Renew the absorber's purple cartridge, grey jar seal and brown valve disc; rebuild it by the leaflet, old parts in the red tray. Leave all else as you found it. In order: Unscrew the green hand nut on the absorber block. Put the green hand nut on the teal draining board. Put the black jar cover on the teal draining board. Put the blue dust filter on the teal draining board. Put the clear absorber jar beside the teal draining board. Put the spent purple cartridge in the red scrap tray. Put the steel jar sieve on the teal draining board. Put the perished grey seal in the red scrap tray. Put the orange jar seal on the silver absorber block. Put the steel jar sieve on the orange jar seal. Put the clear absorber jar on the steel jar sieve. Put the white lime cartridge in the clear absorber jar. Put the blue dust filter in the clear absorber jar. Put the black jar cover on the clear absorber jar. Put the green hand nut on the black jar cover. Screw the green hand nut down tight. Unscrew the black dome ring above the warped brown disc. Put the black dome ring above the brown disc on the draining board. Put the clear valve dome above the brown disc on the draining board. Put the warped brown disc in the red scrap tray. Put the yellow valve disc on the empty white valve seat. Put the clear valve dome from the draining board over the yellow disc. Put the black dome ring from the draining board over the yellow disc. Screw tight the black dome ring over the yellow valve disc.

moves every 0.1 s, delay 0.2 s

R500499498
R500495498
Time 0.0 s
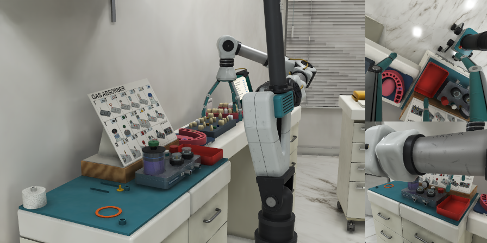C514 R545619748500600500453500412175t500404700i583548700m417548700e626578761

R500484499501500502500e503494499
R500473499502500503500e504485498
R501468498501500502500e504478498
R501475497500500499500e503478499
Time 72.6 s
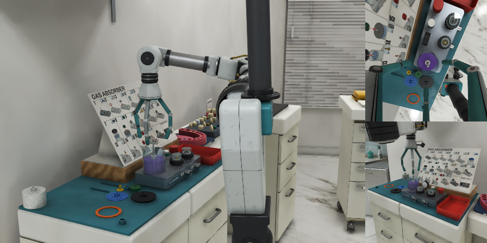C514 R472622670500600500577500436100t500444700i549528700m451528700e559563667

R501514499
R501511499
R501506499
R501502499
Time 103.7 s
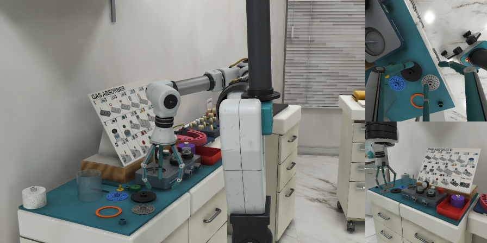C514 R482648627492599508509509401084t500451699i541524700m459524700e561564667

R489494546503516505500t500484500i515509500m485508500
R485496544503516506500t500487500i513507500m487507500
R483500539502516506500
R483502534502516506500
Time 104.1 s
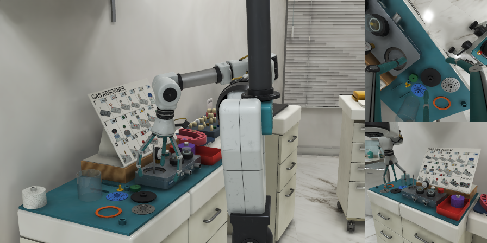C514 R479644644488599512488510401128t500429699i561535700m439535700e570558665

R483504527502516506500
R484504521502515506500
R487505515502515507500
R490504510501514507500
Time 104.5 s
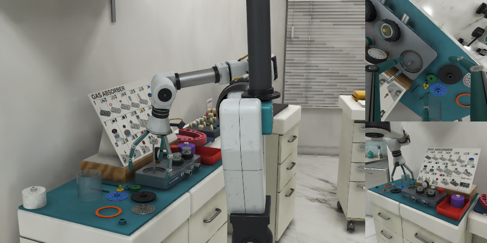C514 R472646657484597516468511406140t500424699i566538700m434538700e569558665

R495502505501510505500
hold
R500499499
hold
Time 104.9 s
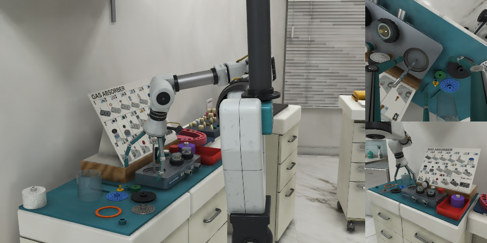C514 R468647661480596520453509412140t500424699i566538700m434538700e568559665

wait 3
R501507499
R501515499
R501518500
R501515500
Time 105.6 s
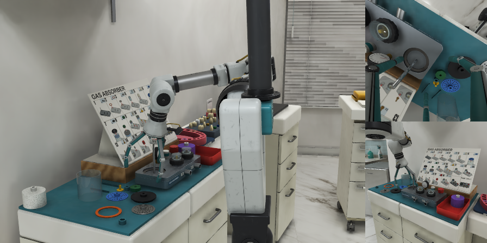C514 R468649661480596520453509412140t500424699i566538700m434538700e568559665

R502511500
R501508499
R500504497
R498502495
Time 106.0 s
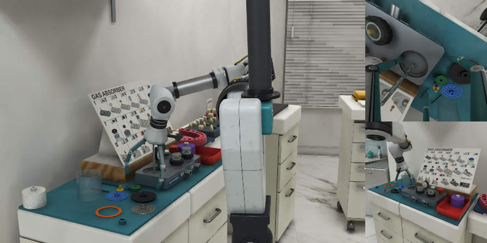C514 R468655662480596520453509412140t500424699i566538700m434538700e567560666

R499498495
R500494497
R502494502
R504497506
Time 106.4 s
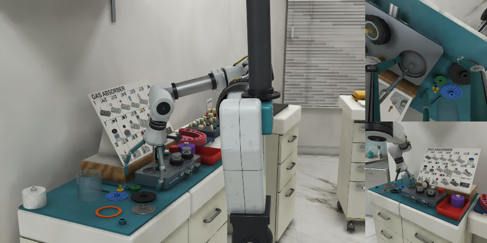C514 R468655661480596521453510412141t500422699i566538700m434538700e566561666

R504506505
R503512502
R502511500t500498500
R501510500
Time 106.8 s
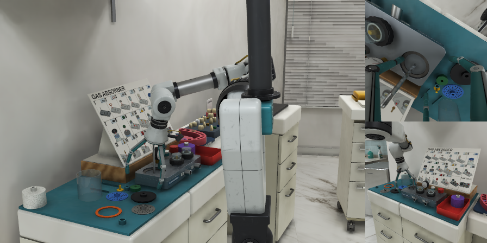C514 R469655663480596521453509412139t500426699i566538700m434538700e567560665

R500508497497500501500t500497501
R499507494495499502500
R498505492494499503500
R499502492492498503500
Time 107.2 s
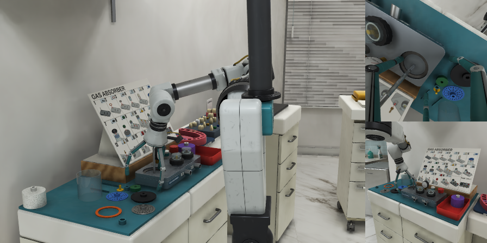C514 R468656662480595523453511413141t500423699i566538700m434538700e566561666

R500500494489498504500t500504501
R502497496485497505500t500507501
R504493498482496506500t500509502
R505490500481495507500t500512502
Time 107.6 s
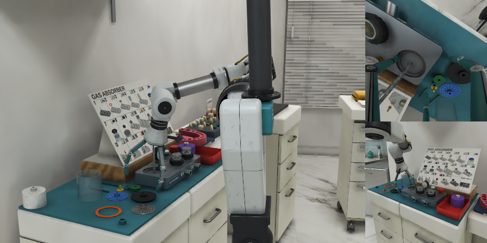C514 R468655660477596517454505411145t500416698i566538700m434538700e567560666

R506488502481496508500t500514503
R506486504481496508500t500518503
R507484505482495508500t500521503
R507484505484493507500t500524502
